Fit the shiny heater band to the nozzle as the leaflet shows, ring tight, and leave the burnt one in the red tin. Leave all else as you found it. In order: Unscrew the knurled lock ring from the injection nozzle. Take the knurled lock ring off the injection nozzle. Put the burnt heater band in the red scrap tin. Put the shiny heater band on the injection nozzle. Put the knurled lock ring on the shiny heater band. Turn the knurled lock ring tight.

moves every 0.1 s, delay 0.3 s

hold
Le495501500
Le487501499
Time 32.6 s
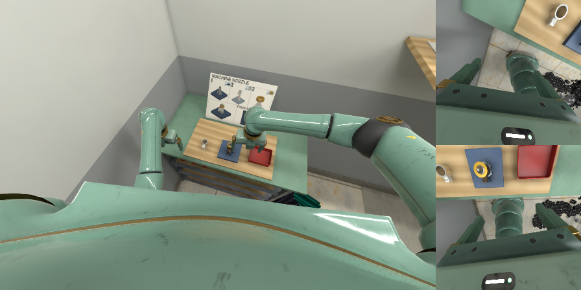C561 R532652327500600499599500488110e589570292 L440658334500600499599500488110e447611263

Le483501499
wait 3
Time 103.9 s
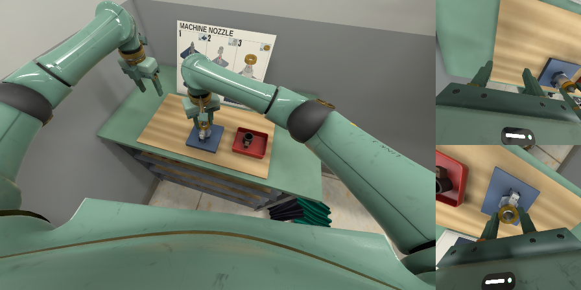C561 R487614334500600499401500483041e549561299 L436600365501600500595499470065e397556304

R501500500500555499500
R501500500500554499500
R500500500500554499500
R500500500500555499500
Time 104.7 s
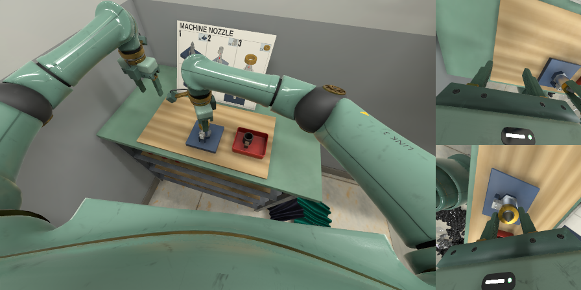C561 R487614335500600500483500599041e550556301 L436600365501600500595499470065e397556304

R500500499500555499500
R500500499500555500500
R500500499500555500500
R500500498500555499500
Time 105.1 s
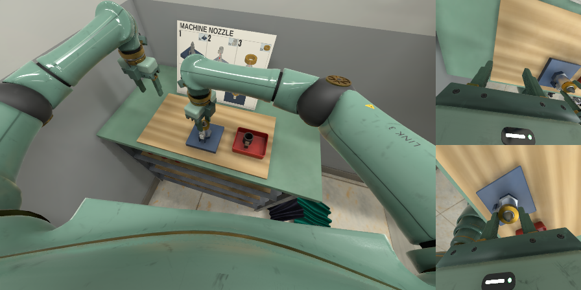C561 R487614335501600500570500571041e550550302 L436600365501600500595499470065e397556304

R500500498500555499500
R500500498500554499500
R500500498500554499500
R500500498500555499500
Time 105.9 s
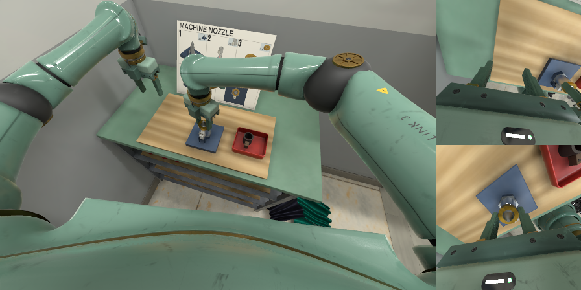C561 R487614335500600499571499430041e550542303 L436600365501600500595499470065e397556304

hold
R500500498499476500511
R500500498499453500500
R500500499499445500500
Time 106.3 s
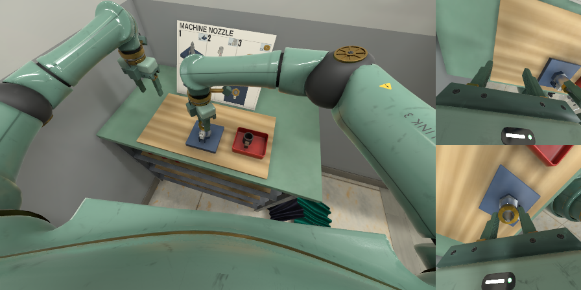C561 R487614335501600500549499413041e549541303 L436600365501600500595499470065e397556304

R500500500500445500500
R500500500500445500500
R500499500500445500500
R500499500500446500500
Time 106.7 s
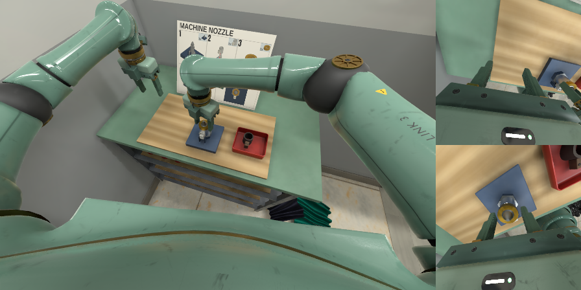C561 R487614334501600499588499452052e550544303 L436600365501600500595499470065e397556304

R501500500500445500500
R500500500500445500500
R500500499500445500500
R500499499500445500500
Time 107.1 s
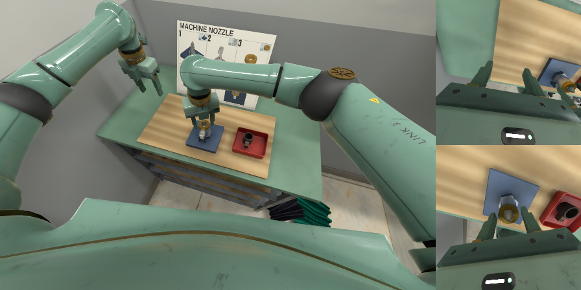C561 R487614335501600499591499542052e550550302 L436600365501600500595499470065e397556304

R500499500500446500500
R500500500500446500500
R500500499500445500500
R500499499500445500500
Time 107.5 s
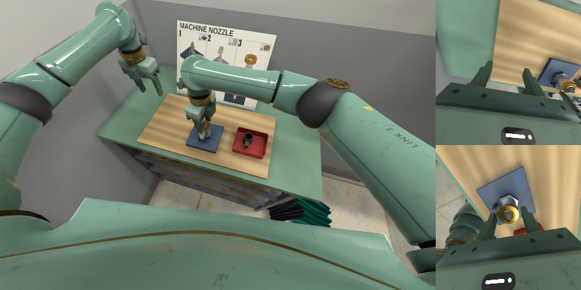C561 R487614335501600500529500596052e550555301 L436600365501600500596499470065e397556304

R500499500500445500500
R500500500500445500500
R500500499500446500500
R500500500500445501500
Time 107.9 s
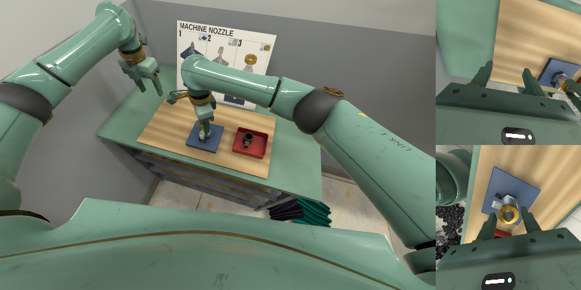C561 R487614334501600499458501591052e550557300 L436600365501600500595499470065e397556304

R500500500500445501500
R501500500500446500500
R500499499500445500500
R500499499500445500500
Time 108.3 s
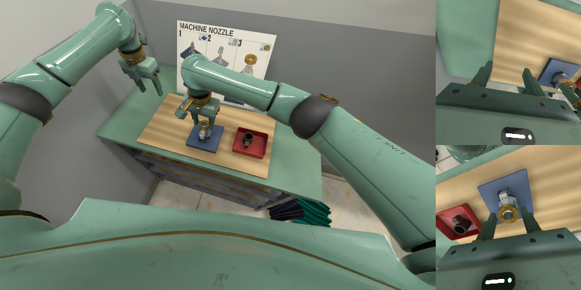C561 R487614334500600499404501529052e549561299 L436600365501600500595499470065e397556304

R500500500500453500477
R500500500500492500500
R501500499500533500500
R501500499501552500500
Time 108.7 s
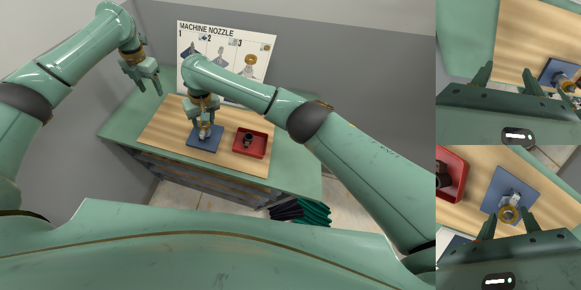C561 R487614334501600499419500441052e548564298 L436600365501600500595499470065e397556304

R500500499501555499500
R500500499500555499500
R500500499500555499500
R500500499500555499500
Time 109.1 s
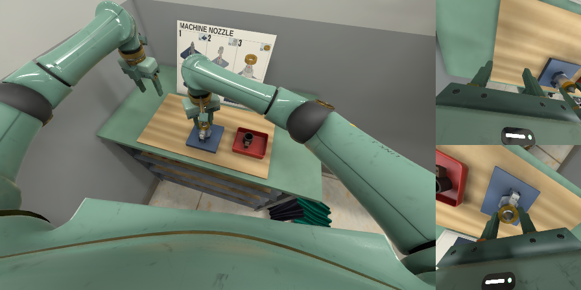C561 R487614334500600499404500473041e549563298 L436600365501600500595499470065e398556304

R500500499500555499500
R500500499500555500500
R500500499500555500500
R500500499500555500500
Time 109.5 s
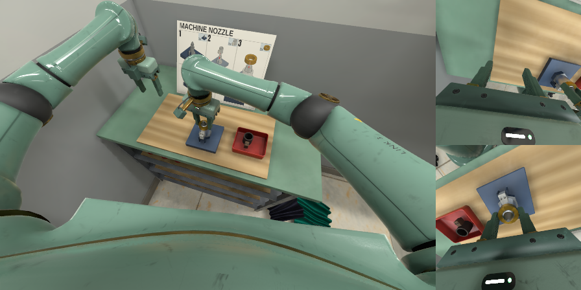C561 R487614335500600500416500554041e550560300 L436600365501600500595499470065e397556304

R500500499500555500500
R500500499500555500500
R500500499500555500500
R500500499500555499500
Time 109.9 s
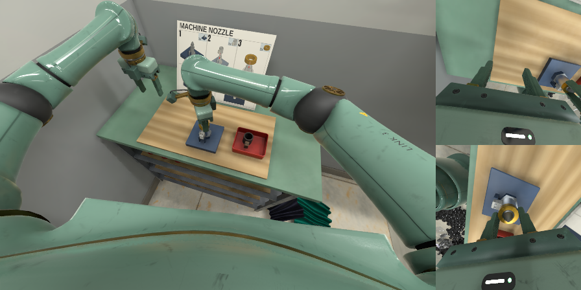C561 R487614334501600500494500600041e550555301 L436600365501600500595499470065e397556304

R500500499500554499500
R500500499500554500500
R500500499500555500500
R500500499500555499500
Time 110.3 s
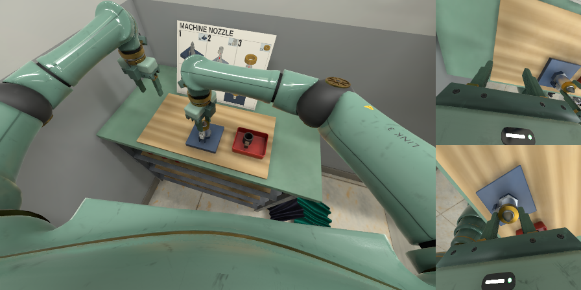C561 R487614334501600499570500571041e550551302 L436600365501600500595499470065e397556304

R500500499500555499500
R500500499500555499500
R500500499500555499500
R500500499500555499500
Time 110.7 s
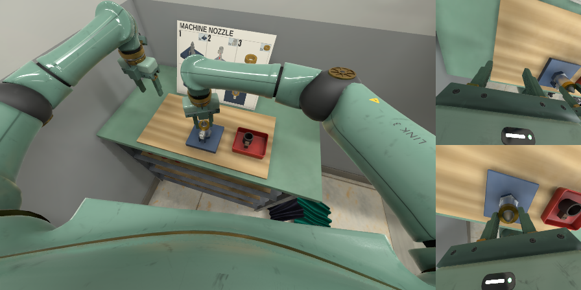C561 R487614335501600499600499507041e550548303 L436600365501600500595499470065e397556304

R500500499500547499511
R500500499500508499500
R500499500500467499500
R501499500499449500500
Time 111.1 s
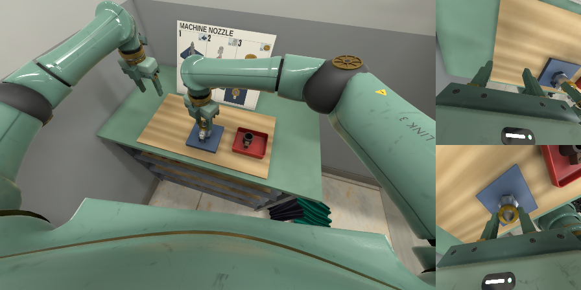C561 R487614335500600499571499430041e550543303 L436600365501600500596499470065e397556304

R501499500499445500500
R501499500500445500500
R500500499500445501500
R500500499500445501500
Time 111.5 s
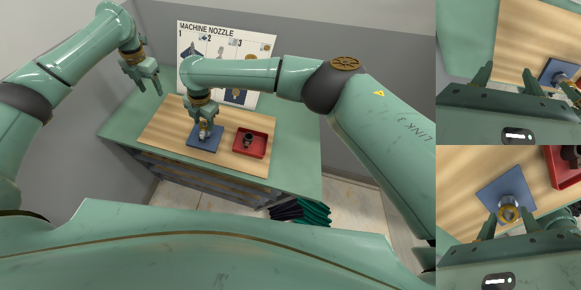C561 R487614334501600499587498452052e549545303 L436600365501600500595499470065e397556304

R500500500500445500500
R500500500500445500500
R500499500500445500500
R500499500500446500500
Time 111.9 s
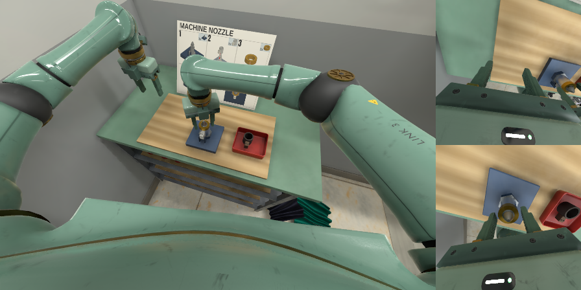C561 R487614334501600499594500533052e550550302 L436600365501600500595499470065e397556304

R500499500500446501500
R500500499500445501500
R500500499500445500500
R500500499500445500500
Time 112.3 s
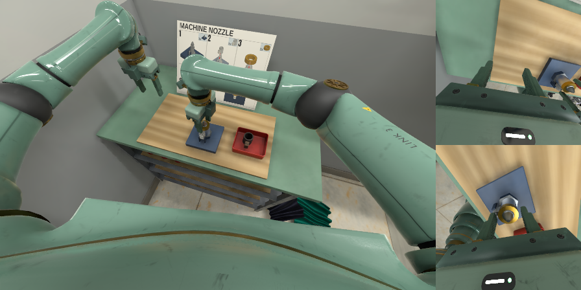C561 R487614335501600499539500592052e550554301 L436600365501600500595499470065e397556304

R500500500500445500500
R500500500500445500500
R500499500500446501500
R500499500500446501500
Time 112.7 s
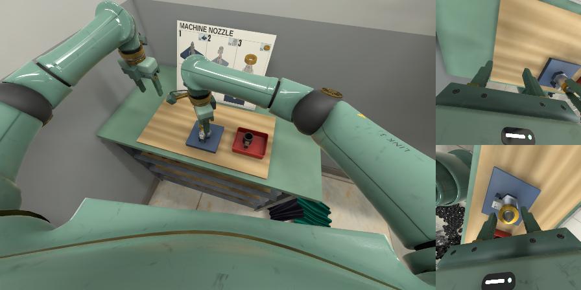C561 R487614334501600499448501586052e550559300 L436600365501600500595499470065e397556304

R501500499501445500500
R500500499501445500500
R500500500500445500500
R500499500500445500500
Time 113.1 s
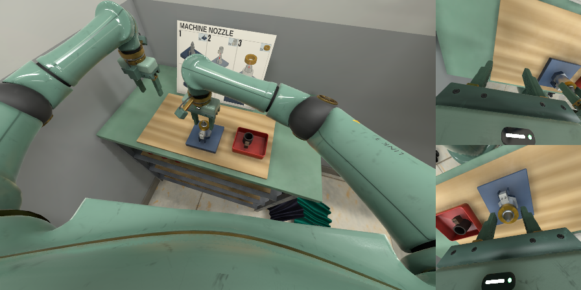C561 R487614334500600499404501530052e549561299 L436600365501600500595499470065e397556304

R501500499500445500500
R500500499499445501500
R500499500499449501500
R500499500500469500500
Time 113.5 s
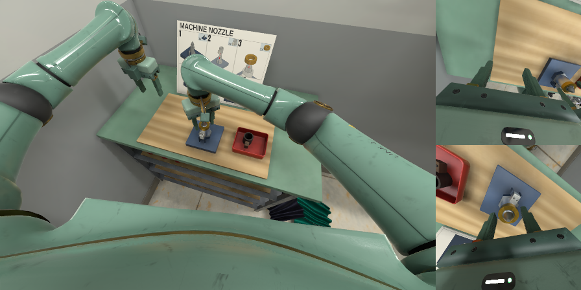C561 R487614334501600499414500449052e548564298 L436600365501600500595499470065e397556304

R500500499501490500500
hold
R500500500500500500477
hold
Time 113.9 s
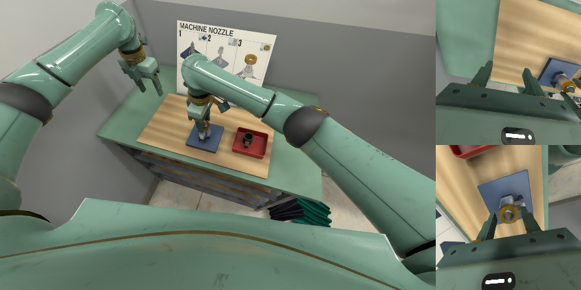C561 R487614334501600499467499406052e547566297 L436600365501600500595499470065e397556304

hold
hold
hold
hold
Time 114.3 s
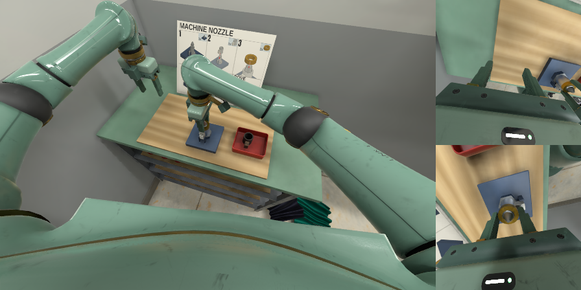C561 R487614334501600499468499405041e547566297 L436600365501600500596499470065e397556304

R500499500500523500500
R500499500500545500500
R500499500500552500500
R500499500500553499500
R500499500500554499500
R500499500501554499500
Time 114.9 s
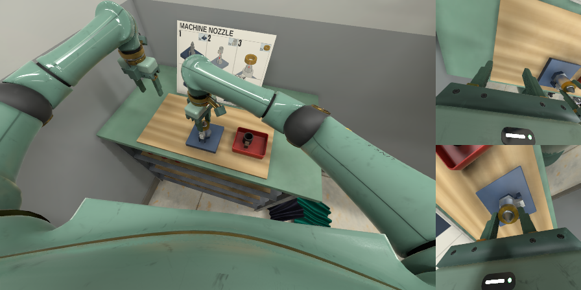C561 R487614334500600499431499428041e548564298 L436600365501600500595499470065e397556304

R500499500501553499500
R500499500501553499500
R500499500500553499500
R500499500500553499500
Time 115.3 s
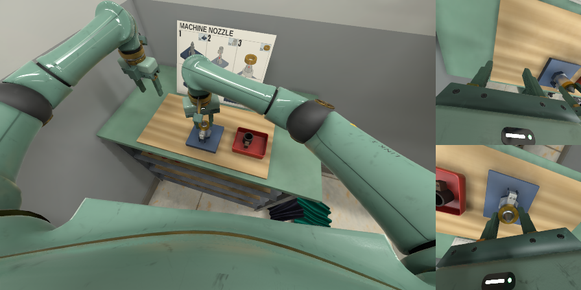C561 R487614334500600499400500490041e549562299 L436600365501600500595499470065e397556304

R500499499500553499500
R500499499500553499500
R500499499500553499500
R500499499500553499500
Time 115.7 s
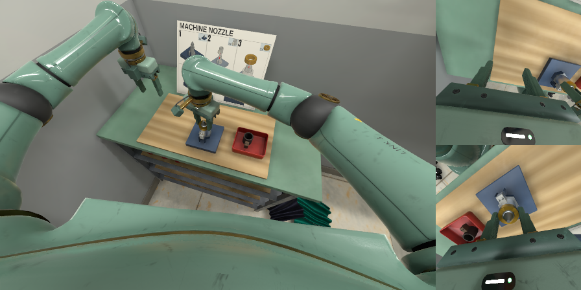C561 R487615335500600499424500565041e550560300 L436600365501600500595499470065e397556304

R500499499499553499500
R500499499500553500500
R500499499500553500500
R500499499500553500500
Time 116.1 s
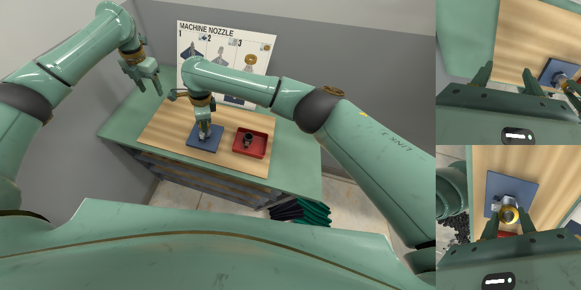C561 R487615334501600500505500600041e550555301 L436600365501600500595499470065e397556304

R500499499500553500500
R500499499500553500500
R500499499500553500500
R500499499500553499500
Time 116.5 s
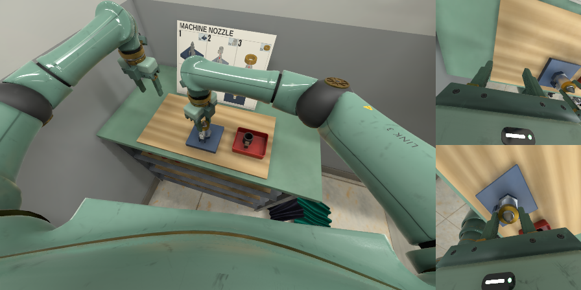C561 R487615334501600500576499565041e550551302 L436600365501600500595499470065e397556304

R500499499500553499500
R500499498500551499500
R500499498500542499500
R500499499500533499500
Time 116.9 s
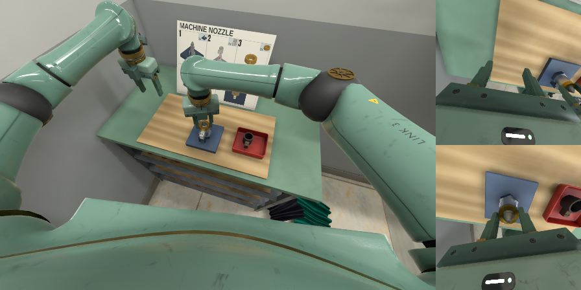C561 R487615335501600499600499490041e550547303 L436600365501600500595499470065e397556304

R500499500500528499500
R501499500500526499500
R501499500500517499500
hold
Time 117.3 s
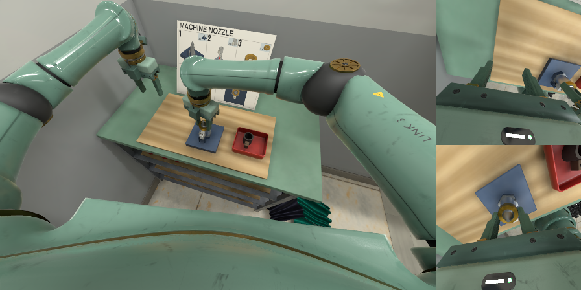C561 R487615334501600499577499436039e549544303 L436600365501600500595499470065e397556304

hold
R501500500500503500537
hold
hold
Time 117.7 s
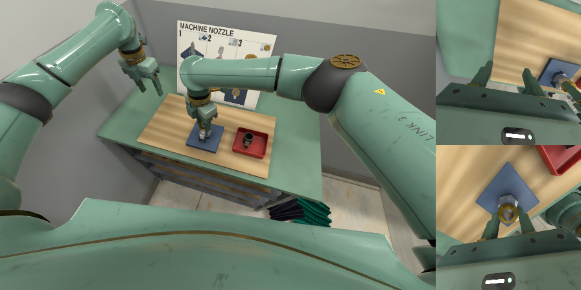C561 R487615334501600499565498424039e549544303 L436600365501600500595499470065e398556304

hold
R500498499
R500492499500499500500
R501484499500497500500
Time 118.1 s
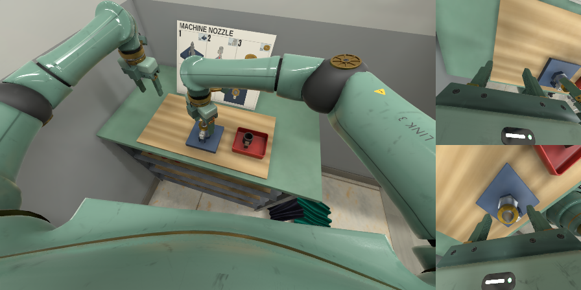C561 R487615334501600499563498422076e549544303 L436600365501600500596499470065e397556304

R502472498500496500500
R505463495500496500500
R515469484500497500500
R526481474500497499500
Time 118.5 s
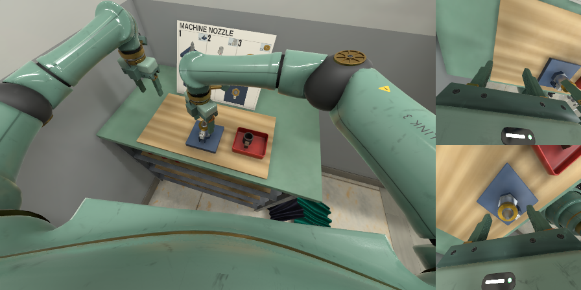C561 R487611334501600499564498424076e550541303 L436600365501600500595499470065e397556304

R531492469500497499500
R530498469500497500500
R523500476499497500500
R516500485499497499500e516501498
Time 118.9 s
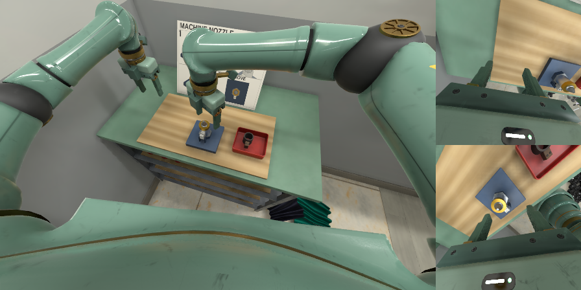C561 R493599328501600499568499427076e560532304 L436600365501600500595499470065e398556304

R508500492499498499500
hold
R500500499
hold
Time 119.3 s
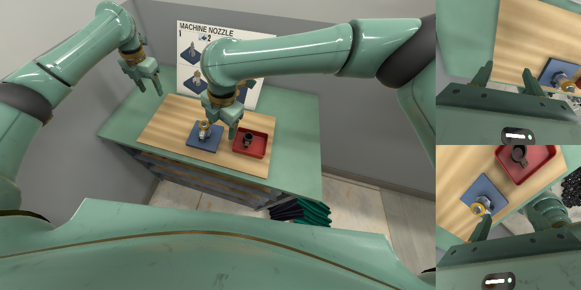C561 R503598318501600500572499430076e572530303 L436600365501600500595499470065e397556304

hold
hold
hold
hold
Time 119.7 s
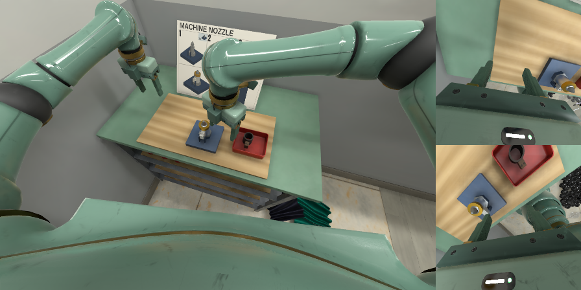C561 R503598317501600499572498431076e572530302 L436600365501600500595499470065e397556304

hold
hold
hold
hold
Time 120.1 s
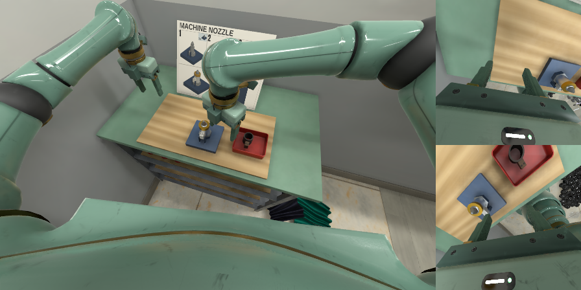C561 R503598317501600499572498431076e572530302 L436600365501600500596499470065e397556304

hold
hold
hold
hold
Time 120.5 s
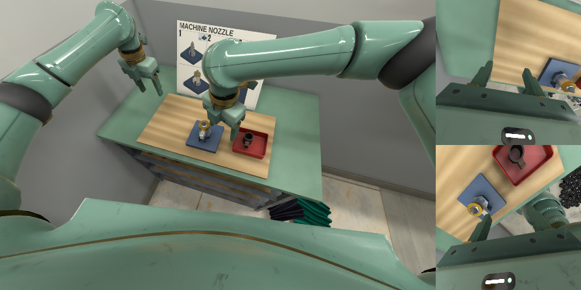C561 R503598317501600499572498431076e572530302 L436600365501600500596499470065e397556304

done
